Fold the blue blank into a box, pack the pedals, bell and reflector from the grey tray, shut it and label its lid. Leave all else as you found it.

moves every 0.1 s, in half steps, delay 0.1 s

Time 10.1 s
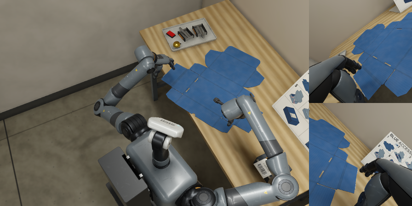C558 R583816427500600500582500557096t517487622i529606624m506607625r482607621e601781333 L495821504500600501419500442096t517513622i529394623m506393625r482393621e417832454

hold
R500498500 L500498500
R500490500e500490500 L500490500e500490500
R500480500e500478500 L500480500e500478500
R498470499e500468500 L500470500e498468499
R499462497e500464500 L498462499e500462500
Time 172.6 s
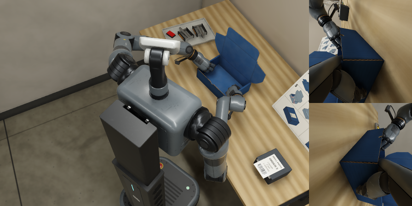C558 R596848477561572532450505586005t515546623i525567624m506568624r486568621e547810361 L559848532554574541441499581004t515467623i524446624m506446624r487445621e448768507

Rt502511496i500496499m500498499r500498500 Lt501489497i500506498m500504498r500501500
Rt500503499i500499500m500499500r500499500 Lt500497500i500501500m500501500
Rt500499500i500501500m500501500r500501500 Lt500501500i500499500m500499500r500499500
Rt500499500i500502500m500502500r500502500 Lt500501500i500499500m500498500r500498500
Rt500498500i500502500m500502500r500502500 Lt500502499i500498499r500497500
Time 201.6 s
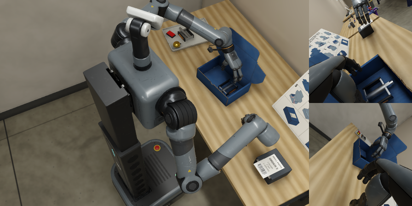C558 R591818411512599511479491597050t517514624i527580625m506580625r484580621e518799349 L581825504500600501438499578086t516505624i528402625m506402625r487460567e490748545

L426496587498476499500e411470538
L427498585500476500500
L431496586500478500500
L431498586499478502500
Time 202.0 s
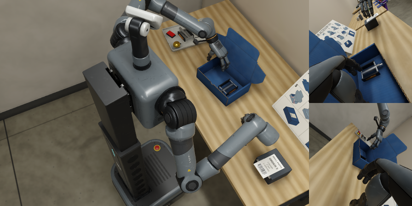C558 R591818412512599511479492597050t517514624i527580625m506580625r484580621e518799349 L565825523501600500425500566088t516506624i528401624m506401625r487460567e471742554

L433498586499476502500
L436498588502472501500e432472504
L443498589502470501500e437470498
L451498587499468502500e449478497
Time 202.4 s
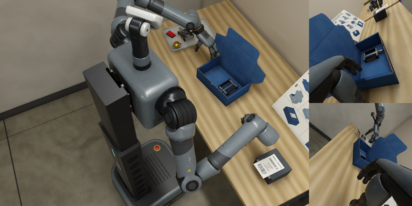C558 R591818412512599511479492597050t517514624i527580625m506580625r484580621e518799349 L551824542501600501414500551088t516506624i528401624m506401625r487460567e454737556

L461500586499466502500e459482496
L471500582500464500500
L481500578500462500500
L481504576502462501500
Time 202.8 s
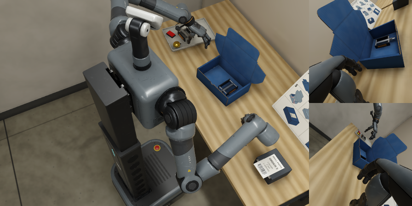C558 R591818412512599511479492597050t517514624i527580625m506580625r484580621e518799349 L543824559501600500404501527088t516506624i528401624m506401625r487460567e444733555

L483504577502462501500
L484506576500462500500
L482510575500462500500
L481514576502462501500
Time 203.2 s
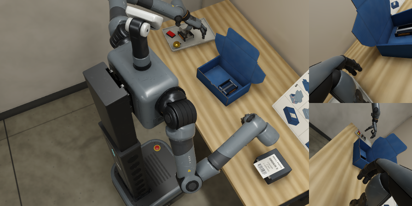C558 R591818412512599511479492597050t517514624i527580625m506580625r484580621e518799349 L540825576500600500400500498088t516506624i528401624m506401625r487460567e442733555

L481516576502462501500
L479520577500462500500
L479520577500462500500
L481520578500462500500e511514501
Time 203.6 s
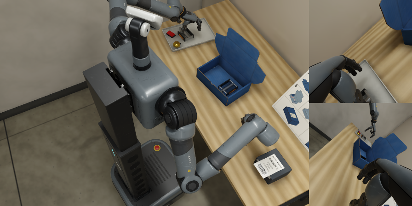C558 R591818412512599511479492597050t517514624i527580625m506580625r484580621e518799349 L535828592500600500404500470088t516506624i528401624m506401625r487460567e441735555

L482518572500466500500
L490510544502478501500
L494504515
L499498502
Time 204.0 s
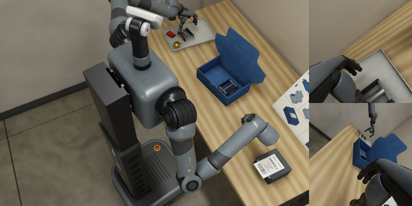C558 R591818412512599511479492597050t517514624i527580625m506580625r484580621e518799349 L532831604500600500412500452088t516506624i528401624m506401625r487460567e443738555

hold
L500506500
L496538503500502500500
L492568502
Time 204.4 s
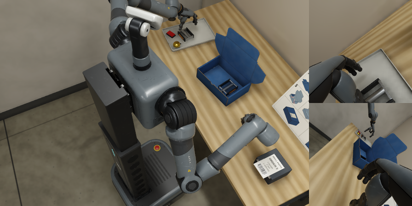C558 R591818412512599511479492597050t517514624i527580625m506580625r484580621e518799349 L532832605500600500412500452088t516506624i528401624m506401625r487460567e443739555

L493570501499502497500
L497554501501502498500
L500544500
L501538498500500500500
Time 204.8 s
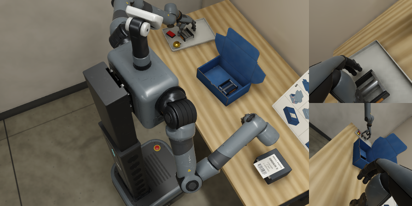C558 R591818412512599511479492597050t517514624i527580625m506580625r484580621e518799349 L531846605500600500412500453088t516506624i528401624m506401625r487460567e447746555

L498524499
hold
hold
Lt500498500i500504500m500503500
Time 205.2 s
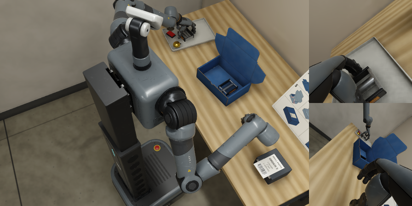C558 R591818412512599511479492597050t517514624i527580625m506580625r484580621e518799349 L531850605500600500411501453088t516506624i528401625m506401625r487460567e448750555

Lt500495500i499506500m500505500
hold
Lt500496500i499506500m500505500
L498502499t500496500i499506500m500505500
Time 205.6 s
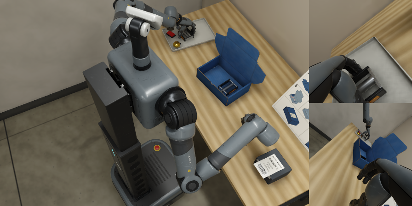C558 R591818412512599511479492597050t517514624i527580625m506580625r484580621e518799349 L531850605500600500412501453079t517501624i528407625m506404624r487460567e448750555

Lt500496500i499506500m500505500
Lt500496500i499506500m500505500
L500502500499500502500t500501500i500501500m500505500
L498502499m500505500
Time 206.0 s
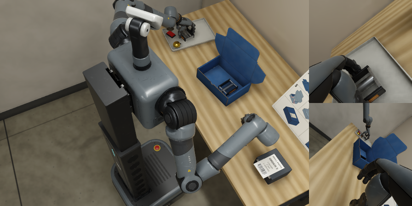C558 R591818412512599511479492597050t517514624i527580625m506580625r484580621e518799349 L531850605500600500412501453072t517499624i527412624m506408624r487460567e448750555

L498504499m500505500
Lm500505501
L498504499m500505501
Lm500505501
L496502498m500505500
